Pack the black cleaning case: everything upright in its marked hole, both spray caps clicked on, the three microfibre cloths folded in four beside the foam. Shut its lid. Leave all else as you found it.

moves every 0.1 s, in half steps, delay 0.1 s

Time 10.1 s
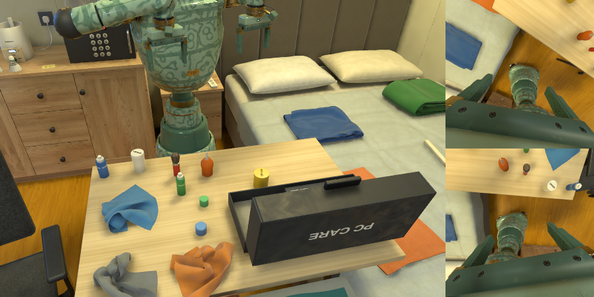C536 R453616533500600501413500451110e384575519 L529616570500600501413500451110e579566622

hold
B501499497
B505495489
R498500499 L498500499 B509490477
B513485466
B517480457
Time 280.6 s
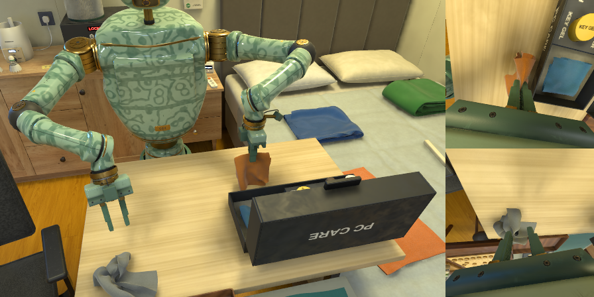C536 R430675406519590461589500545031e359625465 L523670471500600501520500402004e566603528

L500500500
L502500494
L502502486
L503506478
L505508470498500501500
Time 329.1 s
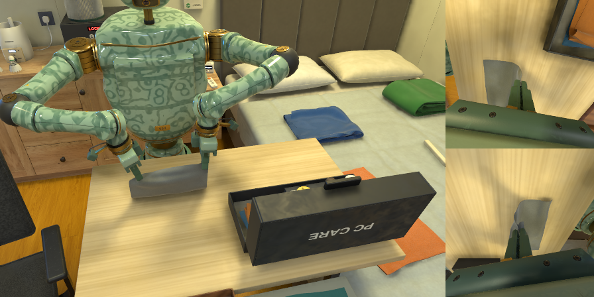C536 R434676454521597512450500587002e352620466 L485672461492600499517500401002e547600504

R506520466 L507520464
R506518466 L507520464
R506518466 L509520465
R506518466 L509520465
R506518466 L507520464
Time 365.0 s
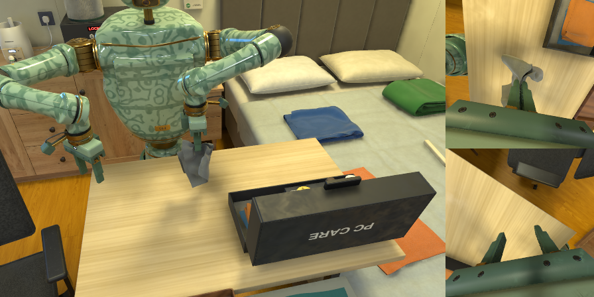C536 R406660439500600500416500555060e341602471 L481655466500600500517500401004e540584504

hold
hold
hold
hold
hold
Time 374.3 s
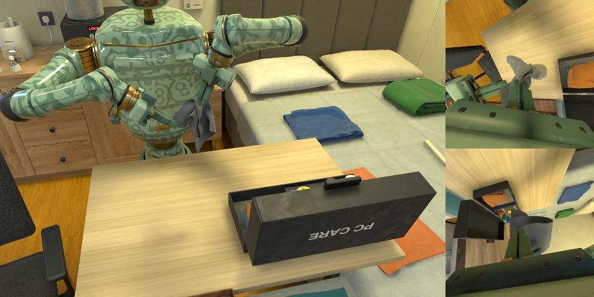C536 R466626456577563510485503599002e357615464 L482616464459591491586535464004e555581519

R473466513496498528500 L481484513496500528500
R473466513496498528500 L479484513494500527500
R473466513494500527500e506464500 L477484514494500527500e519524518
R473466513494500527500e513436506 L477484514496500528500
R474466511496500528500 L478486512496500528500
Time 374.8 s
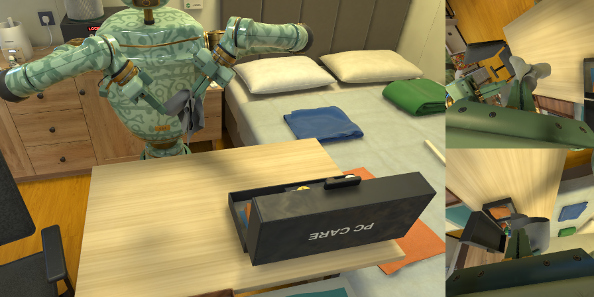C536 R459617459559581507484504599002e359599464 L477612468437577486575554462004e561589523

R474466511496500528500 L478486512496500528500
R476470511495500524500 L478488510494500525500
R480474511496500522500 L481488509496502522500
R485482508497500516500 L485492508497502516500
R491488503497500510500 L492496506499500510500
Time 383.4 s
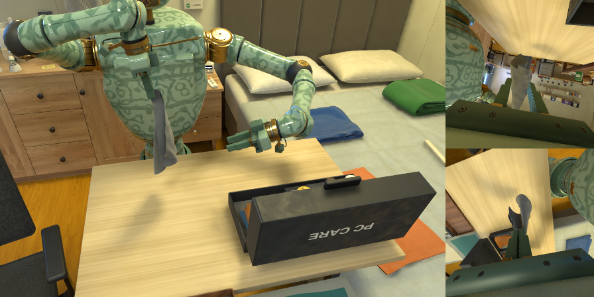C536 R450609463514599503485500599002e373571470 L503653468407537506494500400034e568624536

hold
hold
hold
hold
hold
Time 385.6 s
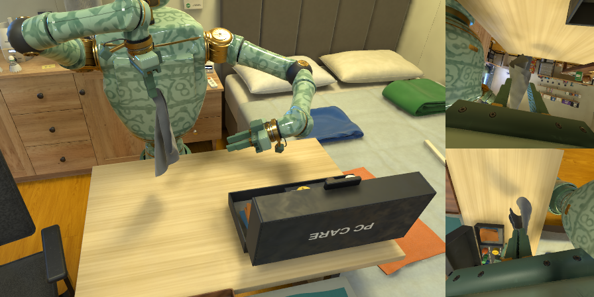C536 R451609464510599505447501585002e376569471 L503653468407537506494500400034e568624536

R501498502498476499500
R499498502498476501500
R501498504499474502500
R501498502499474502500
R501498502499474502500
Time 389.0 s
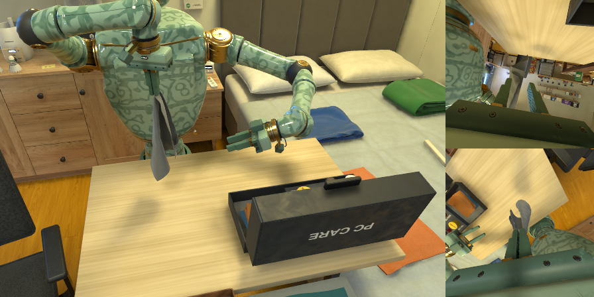C536 R452608465501600507403500524002e381565473 L503653468407537506494500400034e568624536

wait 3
R500500500500498500500 L498498501
R500500500500496500500 L493498502
R499498502500492500500 L484496504499502502500
R499498502500488500500 L475494505501504502497
R499498502500486500500 L471492506501504502500
R499500502500486500500 L469490505499504504500
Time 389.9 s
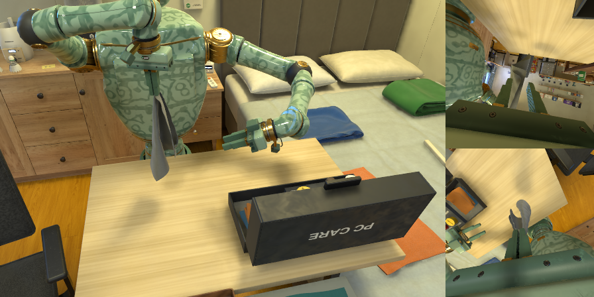C536 R453608465501600507401500515002e382565474 L498652469407536508492501400031e567625534

R499500502498486499500 L469492505501504504500
R499498502498484499500 L469492505501504504497
R499498502500484500500 L467492505501506504500
R499500502500486500500 L467490507501506504500
R500500500500486500500 L469490507501504504500
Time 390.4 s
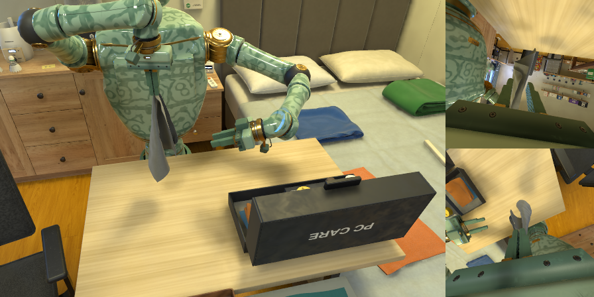C536 R453608465500600507400500503002e382565474 L490650470406532512487501401028e566626532

R500498500500484500500 L469492507501504504497e495498490
R499498502500484500500 L469492505499504504500
R499500502500486500500 L467492505499504504500
R499500502500486500500 L467492507501504504500
R500498500500484500500 L469492507501504504497
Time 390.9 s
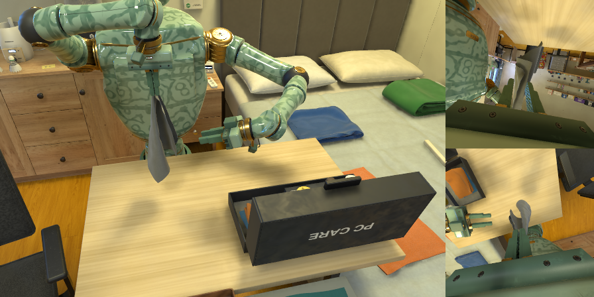C536 R453608465499600507401500488002e383564474 L481648471406529516483500401025e564627528

R499498502500484500500 L469492505501504504500
R499500502500486500500 L469490505501504504500
R498500501500486500500 L471492506501504502500
R498498499500488500500 L475494505499504502500
R499498502500492500500 L484494504499502502500
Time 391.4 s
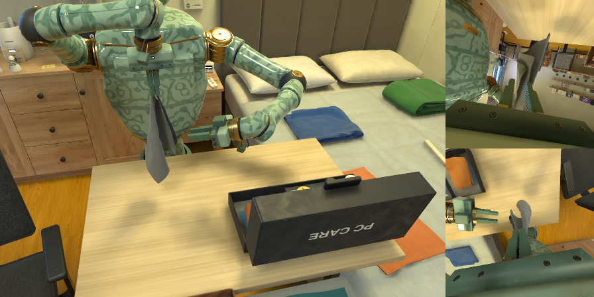C536 R452608465498600507403500474002e383564474 L473646472405525520479500402022e561629525

R499498502500496500500 L491496503
L495498503
hold
hold
hold
L500500500500502500500
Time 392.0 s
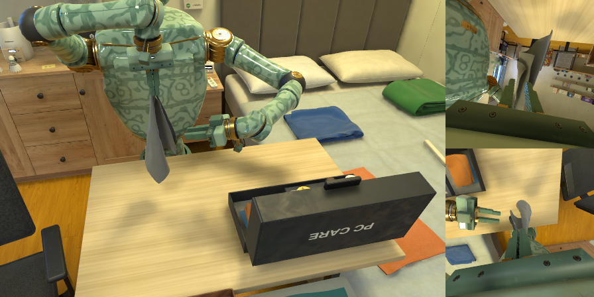C536 R452608465498600507404500472002e383564474 L471646473405525520479500402022e561629524

hold
hold
L499498502
hold
hold
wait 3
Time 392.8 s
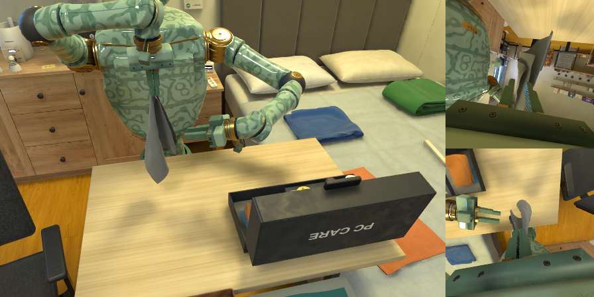C536 R452608465498600507404500472002e383564474 L471646472405525521478500402022e560629523

hold
hold
hold
L497498503500500500497
L493498504
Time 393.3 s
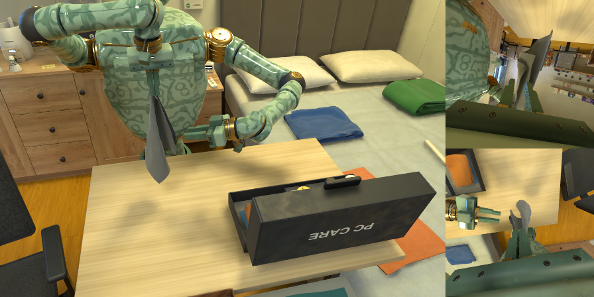C536 R452608465498600507404500472002e383564474 L471645473405525521478500402021e560629523

L486496506
L479494508
L474492509
L474492509
L474496509
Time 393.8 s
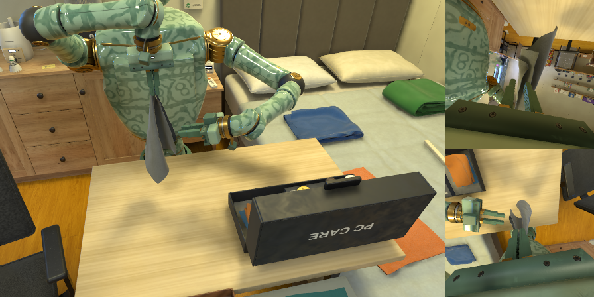C536 R452608465498600507404500472002e383564474 L466644474405525521478500402019e560629522

L475500507500500500497
L477504508
L479504506
L481504507
L484504505
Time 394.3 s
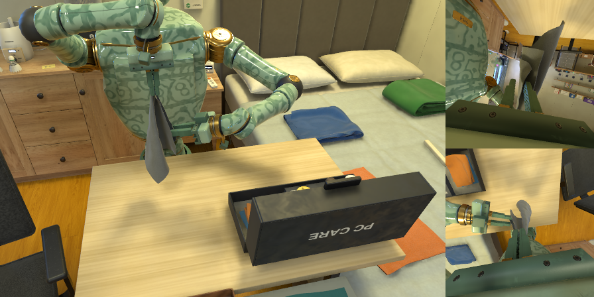C536 R452608465498600507404500472002e383564474 L460645476405525521478500402019e558631520

L489502503
L493500502
hold
L499500502
hold
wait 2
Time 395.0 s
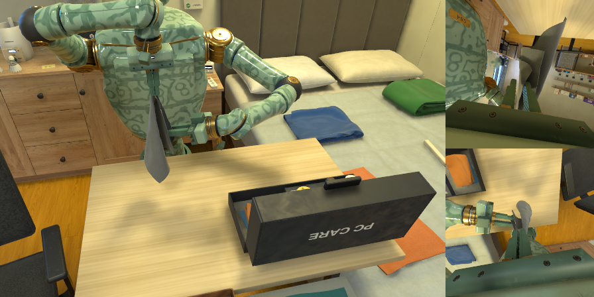C536 R452608465498600507404500472002e383564474 L458645476405525521478500402016e557632520

hold
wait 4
L499500502
L500502500
L500508500
L502510501
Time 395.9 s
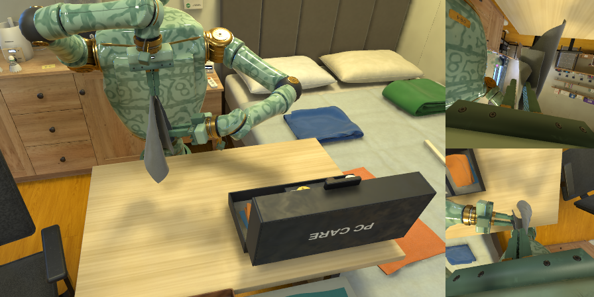C536 R452608465498600507404500472002e383564474 L458646476405525521478500402016e557632520

L504512501
L504514501
L502516499
L502516499
L502516501
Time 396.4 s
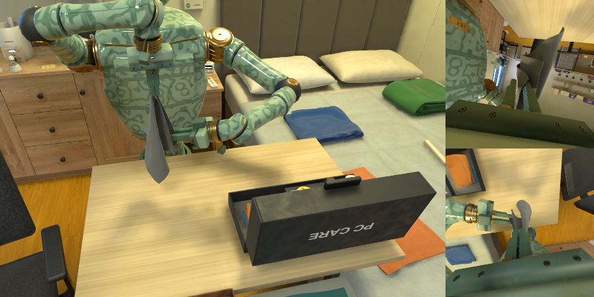C536 R452608465498600507404500472002e383564474 L459650476405525521478500402016e557633520

L504516501
L504514501
L504514501
L502514499
L502512499
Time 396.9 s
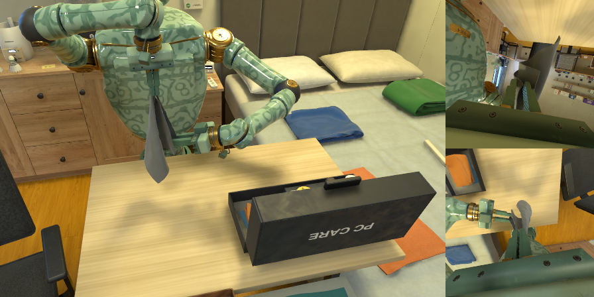C536 R452608465498600507404500472002e383564474 L460654476405525521478500402016e556635521

L502508501e502498501
L501504502e502496501
Le502498501
hold
hold
hold
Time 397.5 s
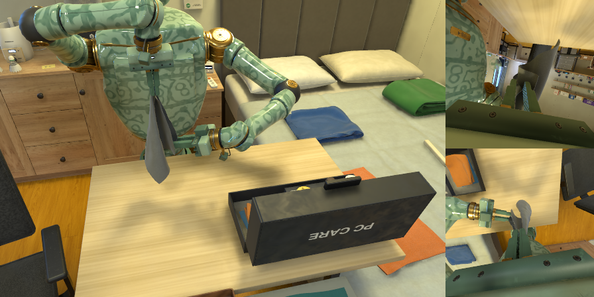C536 R452608465498600507404500472002e383564474 L460656476405525521478500402016e556635521

L499500504500500500510
L500500508500500500514
L502498509
L500494508
L496484505
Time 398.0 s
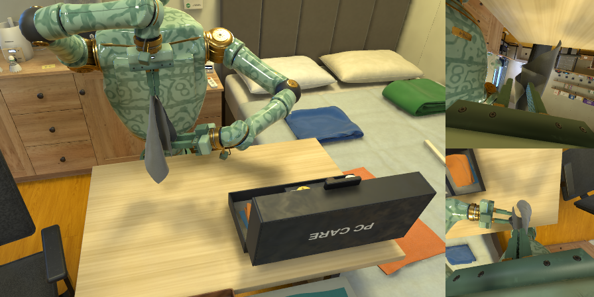C536 R452608465498600507404500472002e383564474 L460656477405525521478501402030e557635522

L493476504
L491474503
L491474502500500500490
L492476498
L494480494499500502482
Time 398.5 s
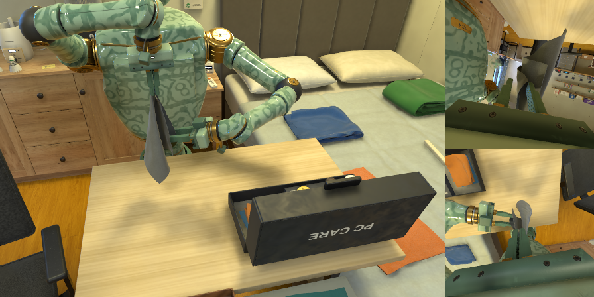C536 R452608465498600507404500472002e383564474 L458650478405525521478500402020e557633521

L494488492
L496494493500500500495
L497498495
L499500498500500500504
hold
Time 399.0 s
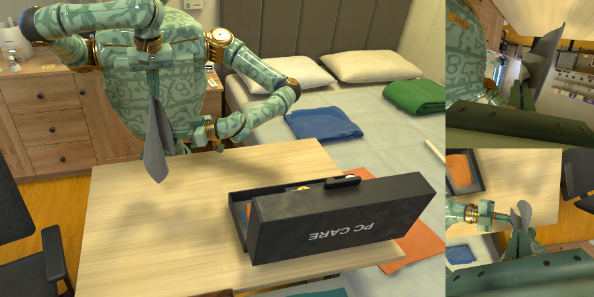C536 R452608465498600507404500472002e383564474 L457648476405524521478500402004e556633519

L500498500
hold
hold
hold
hold
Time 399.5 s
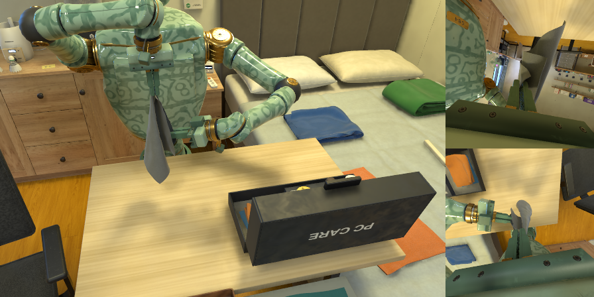C536 R452608465498600507404500472002e383564474 L457648475405524521478500402005e556633519

hold
hold
hold
hold
hold
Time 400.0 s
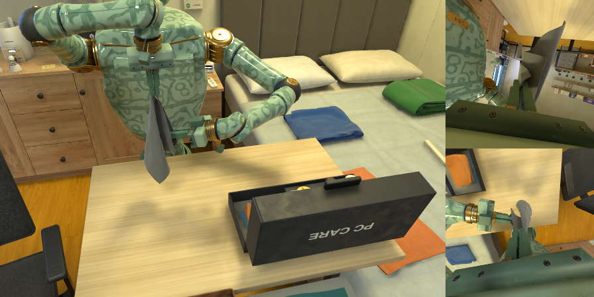C536 R452608465498600507404500472002e383564474 L457648475405524521478500402005e556633519

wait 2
L500500500
L500502500
L499506502
L501508502
L502510501
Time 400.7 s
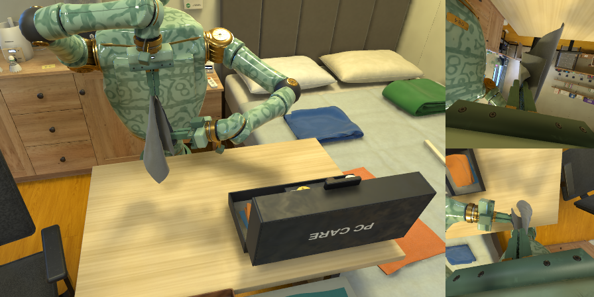C536 R452608465498600507404500472002e383564474 L458649475405524521478500402005e556633519

L502512501
L502512501
L502512501
L502512501
L502512501
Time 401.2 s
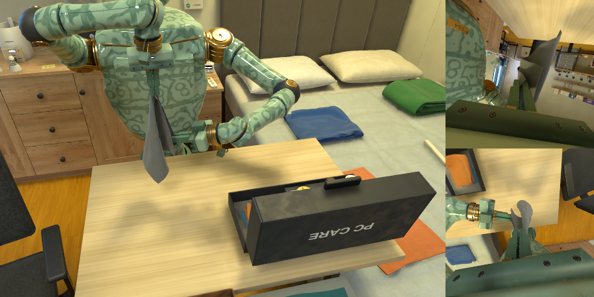C536 R452608465498600507404500472002e383564474 L458652475405524521478500402005e556634520

L500512500
L500510500
L500506500
hold
L499500502
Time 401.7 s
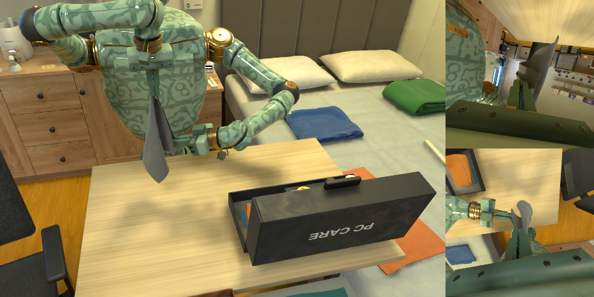C536 R452608465498600507404500472002e383564474 L459655475405524521478500402005e555636520

hold
hold
hold
L500500500500500500495
hold
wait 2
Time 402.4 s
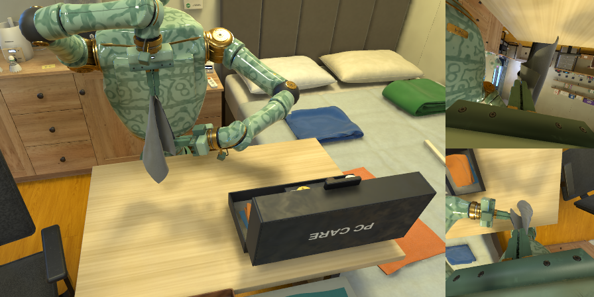C536 R452608465498600507404500472002e383564474 L459655475405524521478500402002e555636520

hold
hold
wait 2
R499500502500502500500 L502496501499498498500
R496500499500506500500 L506496502497498495500
R492502498500512500500 L510494501498498491500
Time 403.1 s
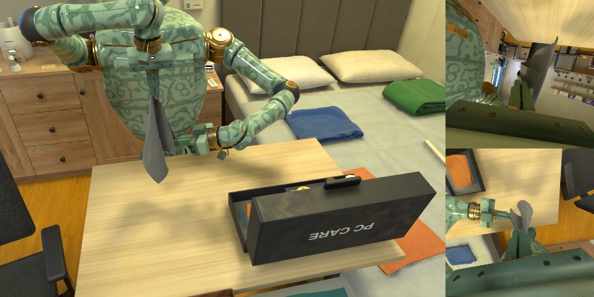C536 R452608465498600507404500473002e383564474 L459655475405525520479500402002e556635520

R489504497500516500500 L515490498498496487500
R487504494502520501500 L518488495497496482500
R485502493502524501500 L520486498498496480500
R485502493500526500500 L522486496496494480500
R485504493500526500500 L521486498496494480500e515458505
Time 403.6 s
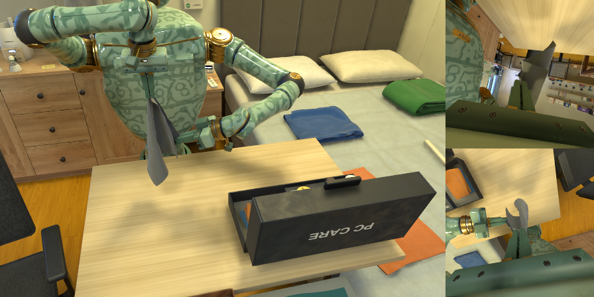C536 R449609463499600508400500492002e380565474 L464652474410540516483501401002e559629521

R485504493500528500500 L524486497496494480500
R483504493500528500500 L522486496498494480500
R484506491502526501500 L521486494498494480500
R485508489502526501500 L521488494498496480500
R488512486500526500500 L519488491498494480500
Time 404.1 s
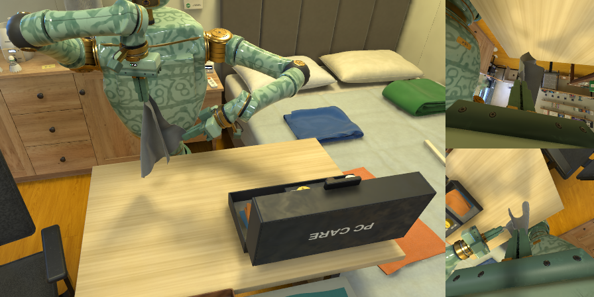C536 R445611461501600509402500518002e375567472 L470648473418556510488501401002e562619522

R486514483500526500500 L516488488498494479500
R486516483501526498500 L515488486498494479500
R486518483501526498500 L513488483498492480500
R486518483500528500500 L513488483499492481500
R486516483500526500500 L515488486499492481500
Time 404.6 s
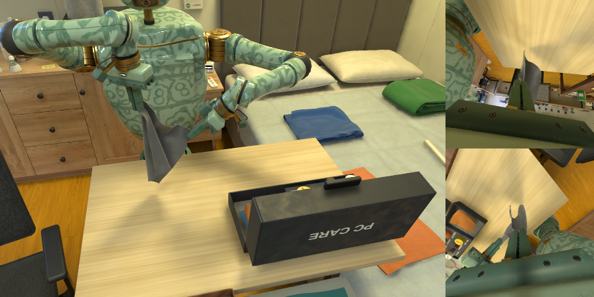C536 R441616455504600508410500544002e370571470 L475645468431572504495501400002e561609520

R486516483500526500500 L515488484498492480500
R485516481500526500500 L513488483499494481500
R487516481501526498500 L513488485499494481500
R489518482501526498500 L513488483500492479500
R488518484500526500500 L513488483500492479500
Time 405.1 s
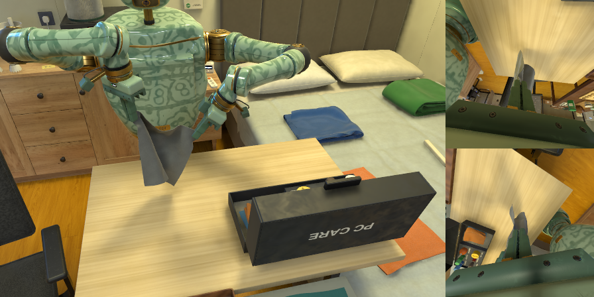C536 R438620451507599508423500563002e367575469 L479643464444583500502501400002e559603517

R491520483500526500500 L515488484498492480500
R495522482501526498500 L514490481499494481500
R497524482501526498500 L512492481502494480500
R497524482500528500500 L511492478500494479500
R497524482500526500500 L511494478500494479500
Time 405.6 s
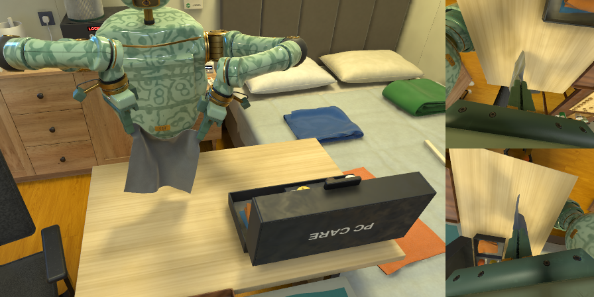C536 R436627445509599507441500581002e364579468 L483640459461592498508501400002e555595513

R497524482500526500500 L513494477502494480500
R497524482501526498500 L511494476502494480500
R497524482501526498500 L511494478502494480500
R495524482498526499500 L511494478501494482500
R496522484498524499500 L510494480501494484500
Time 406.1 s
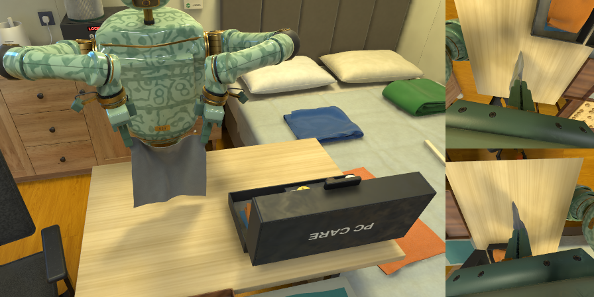C536 R436634440511599505463500593002e363584466 L486639452479598498514501401002e547588507

R497518489501520498500 L509496484501496484500
R498512491501514498500 L506494487500498487500
R499506496500508500500 L502496492500498494500
R501502498
R500500500500502500500
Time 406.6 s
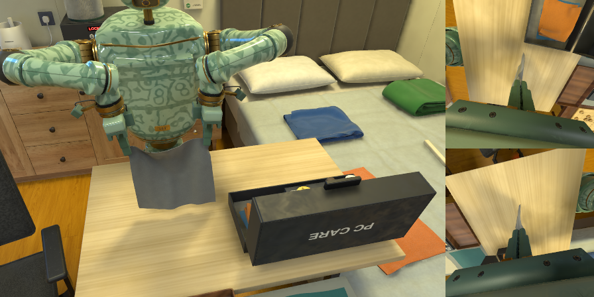C536 R435638437512599503476500597002e363587465 L488638448490599499517500401002e541583504

hold
hold
hold
hold
hold
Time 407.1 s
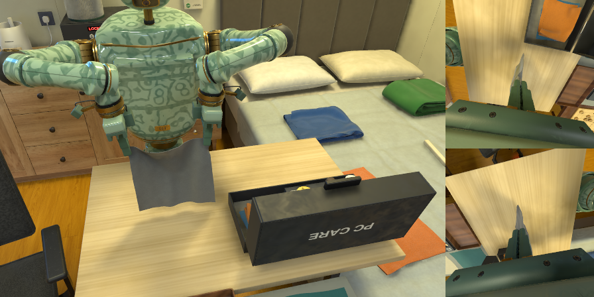C536 R435638437512599503477500597002e363587465 L488638448490599499517500401002e541583504

hold
hold
hold
hold
hold
